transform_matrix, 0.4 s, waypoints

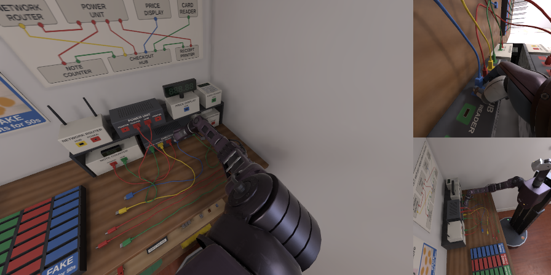R 584 -411 47, 66 -21 -73, 26 97 -5, 1, tips 21 35 101, 12 59 107, 6 38 53, -9 36 47, -18 35 43. Base. Head -52 45. Camera 99 -65 622, 44 -56 -71, -79 -61 0
matrix: -0.710 0.257 0.656 0.584 0.157 0.965 -0.209 -0.411 -0.687 -0.045 -0.726 0.047; gripper: 0.001; thumb: 0.021 0.035 0.101; index: 0.012 0.059 0.107; middle: 0.006 0.038 0.053; ring: -0.009 0.036 0.047; little: -0.018 0.035 0.043
base: 0.000 0.000 0.000
head: -0.908 0.784

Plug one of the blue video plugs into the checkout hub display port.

matrix: -0.706 0.266 0.656 0.585 0.162 0.963 -0.216 -0.415 -0.689 -0.047 -0.723 0.047; gripper: 0.000; thumb: 0.014 0.049 0.094; index: 0.019 0.020 0.089; ring: -0.009 0.036 0.046
head: -0.906 0.784
